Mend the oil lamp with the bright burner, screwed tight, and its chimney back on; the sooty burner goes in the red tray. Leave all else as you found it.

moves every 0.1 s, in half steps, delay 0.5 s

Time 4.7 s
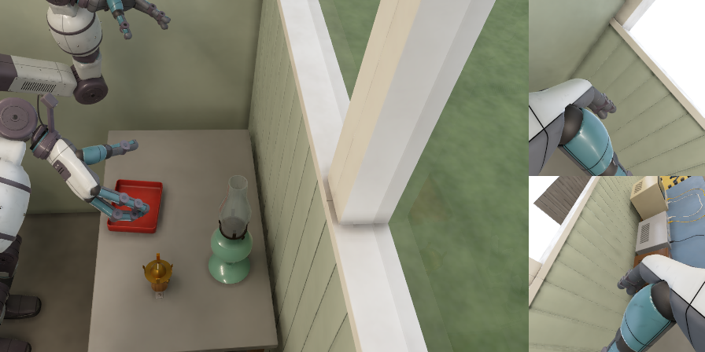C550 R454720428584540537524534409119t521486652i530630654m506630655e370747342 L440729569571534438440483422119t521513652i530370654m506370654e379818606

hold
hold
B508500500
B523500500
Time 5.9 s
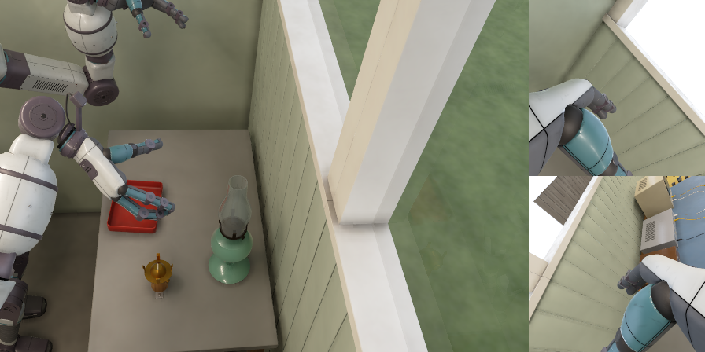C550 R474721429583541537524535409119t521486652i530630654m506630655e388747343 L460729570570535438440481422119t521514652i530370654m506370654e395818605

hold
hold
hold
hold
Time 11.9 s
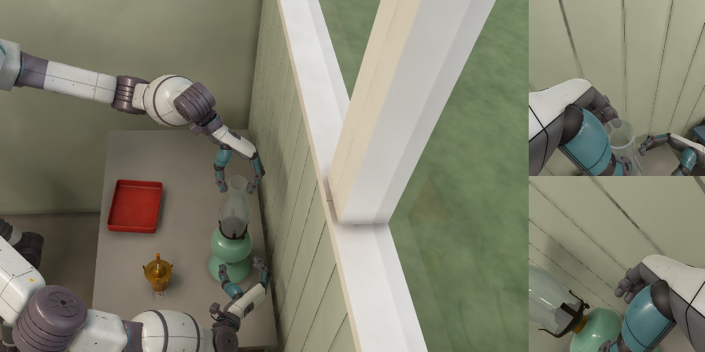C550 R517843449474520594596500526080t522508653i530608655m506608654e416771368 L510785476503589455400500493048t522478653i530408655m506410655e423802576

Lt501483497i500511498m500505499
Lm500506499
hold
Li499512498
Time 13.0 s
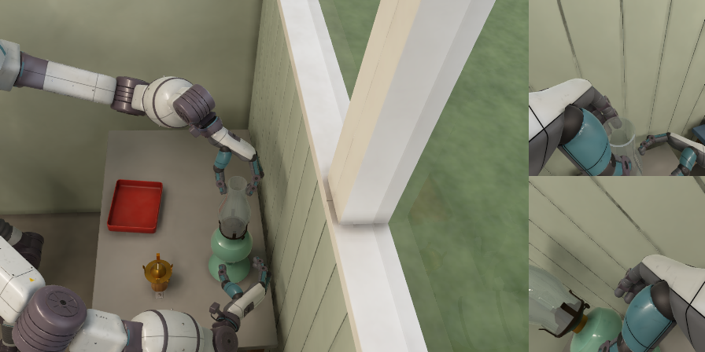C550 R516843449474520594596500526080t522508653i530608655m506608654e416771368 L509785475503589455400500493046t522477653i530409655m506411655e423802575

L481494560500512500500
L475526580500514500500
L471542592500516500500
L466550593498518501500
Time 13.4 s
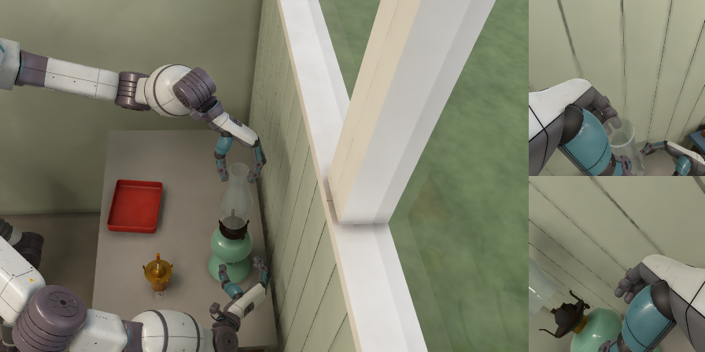C550 R516843449474520594596500526080t522508653i530608655m506608654e416771368 L509769476503589455400500493046t522477653i530409655m506411655e428792574

L468558587498518501500
L471568580501516502500
L476580570501514502500
L482592557501512502500e438546556
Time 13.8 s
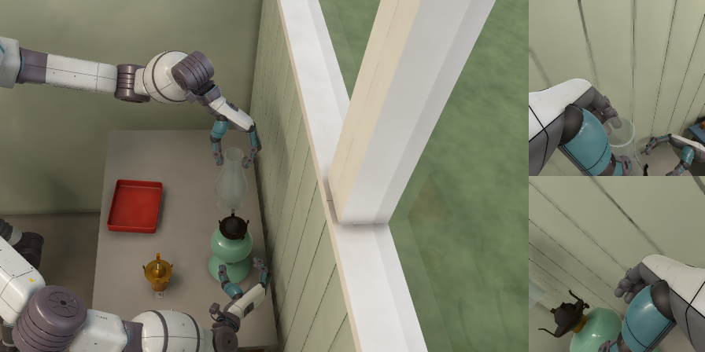C550 R517843449474520594596500526080t522508653i530608655m506608654e416771368 L504772491500589455400501502046t522477653i530409655m506411655e422797586

L486602542498508501500e441548545
L491604530498506501500
L494608516
L497610507
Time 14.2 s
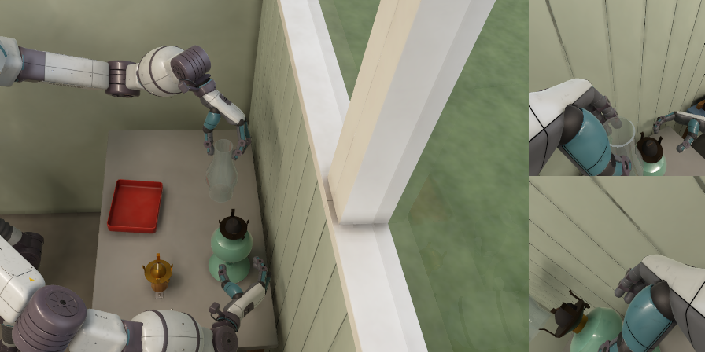C550 R516843449474520594597500526080t522508653i530608655m506608654e416771368 L498785507494589455401501514046t522477653i530409655m506411655e410807601

L498612501
L498610501
L498606501
L500594500502500499500
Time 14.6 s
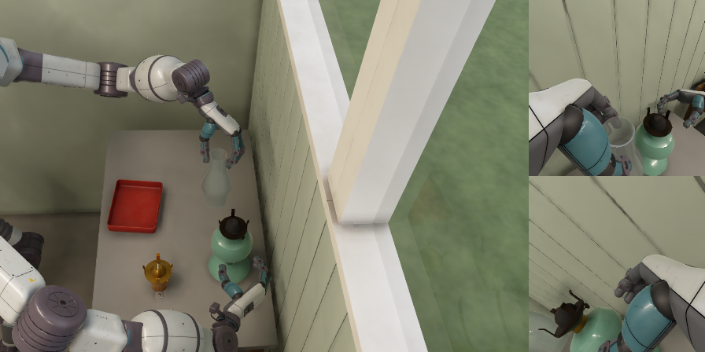C550 R516843449474520594597500526080t522508653i530608655m506608654e416771368 L495806514492589455402500518046t522477653i530409655m506411655e398817608

L500570500
L500544500
L500528500
L499520498
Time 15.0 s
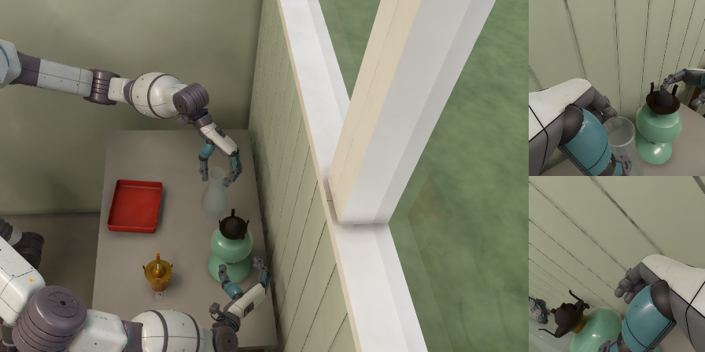C550 R516843449474520594597500526080t522508653i530608655m506608654e416771368 L495829515491589455402500519046t522477653i530409655m506411655e389826608

hold
hold
hold
Lt500490499i500508499m500503499
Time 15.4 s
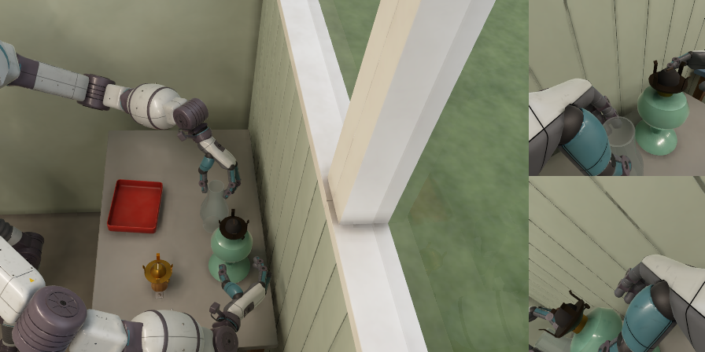C550 R516843449474520594596500526080t522508653i530608655m506608654e416771368 L495840515492589455402500519046t522477653i530409655m506411655e385830607

Lt500498500i500502500m500501500
Lt500501500i500499500m500499500
hold
Li500499500m500499500
Lt500501500i500499500m500498500
Lt500503500i500496500m500496500
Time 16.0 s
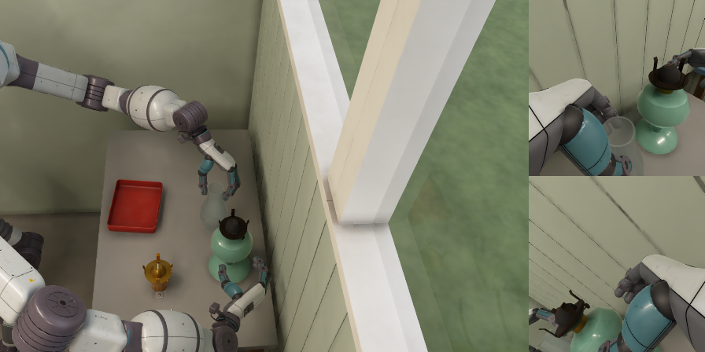C550 R516843449474520594596500526080t522508653i530608655m506608654e416771368 L495841514492589455402500519050t522479653i530408655m506410655e385830607

Lt500507500i500491500m500491500
Lt499509500i500490500m500489500
Lt499510500i500490500m500488500
Lt500510500i500490500m500488500
Lt500511500i500490500m500489500
Lt500511500i500490500m500489500
Lt500511500i500490500m500489500
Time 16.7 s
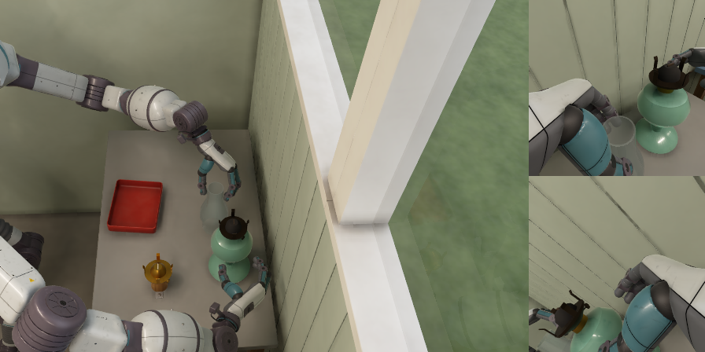C550 R516843449474520594596500526080t522508653i530608655m506608654e416771368 L495841514492589455402500519064t522485653i530400655m505402655e385831607

Lt500511500i500489500m500489500
hold
Lt500503500
hold
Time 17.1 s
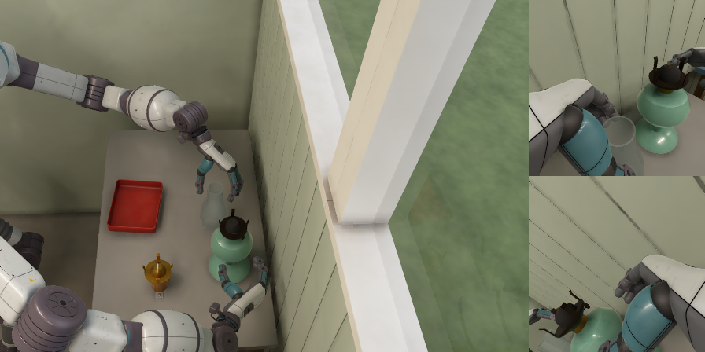C550 R516843449474520594596500526080t522508653i530608655m506608654e416771368 L495841514492589455402500519087t521496653i530389655m505389655e385831607

Lt500499500
hold
hold
hold
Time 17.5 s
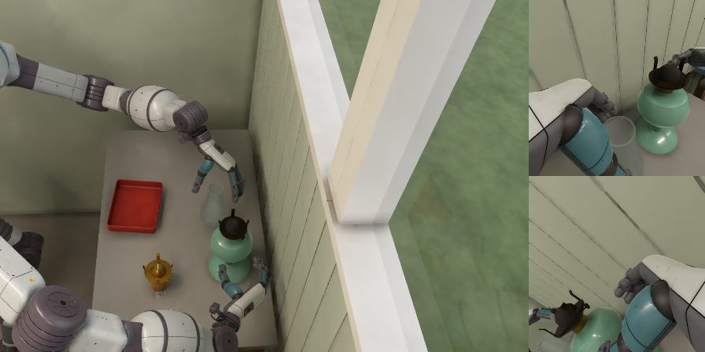C550 R516843449474520594596500526080t522508653i530608655m506608654e416771368 L495841514492589455402500519112t521509653i530376655m505377655e385831607

L500494500
L500474500
L502448499
L502418496502502499500
L506402484506506498500
L516404459513514494500
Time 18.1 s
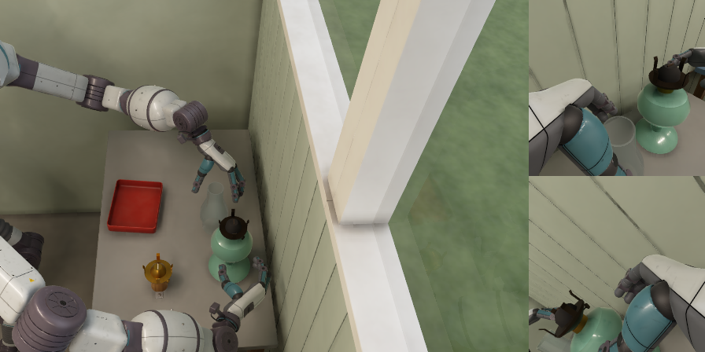C550 R516843449474520594596500526080t522508653i530608655m506608654e416771368 L495841514492589455402500519111t521508653i530376655m505376655e385830607

L522422434519522493500
L528448421522526490500e581442448
L530466417524528489500
L527476416525528487500
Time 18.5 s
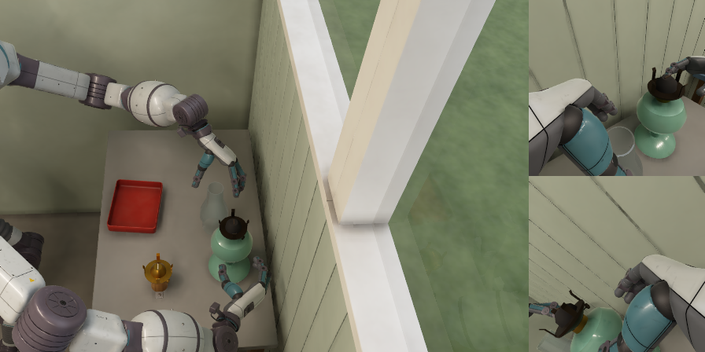C550 R516843449474520594596500526080t522508653i530608655m506608654e416771368 L495829514492589456402501519112t521508653i530376655m505376655e391825607

L526478417525528487500
L526476417525528487500
L527480419524528489500
L524492426522524490500
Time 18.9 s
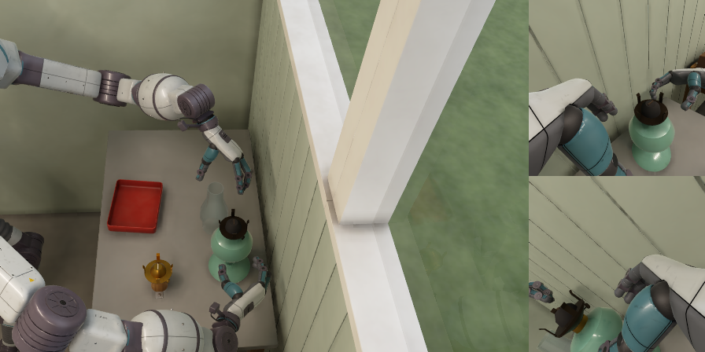C550 R516843449474520594596500526080t522508653i530608655m506608654e416771368 L500815501491595470406502534112t521508653i530376655m505376655e407814597

L520506442516520492500
L511520465510512494500
L506526487
L501518497501502497500
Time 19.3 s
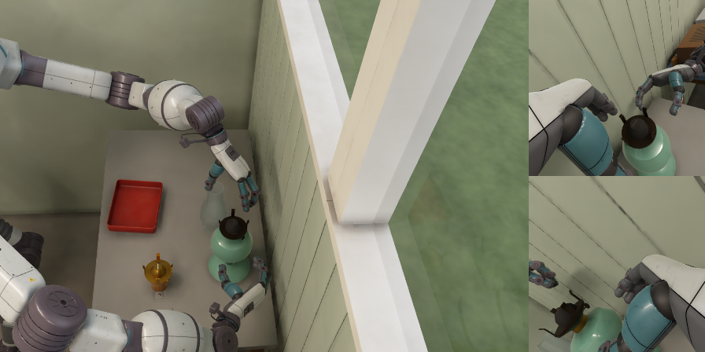C550 R516843449474520594596500526080t522508653i530608655m506608654e416771368 L506811485496599489415502553112t521508653i530376655m505376655e420804582

hold
hold
hold
R498520501495500496500 L502522499t500498500i500501500m500502500
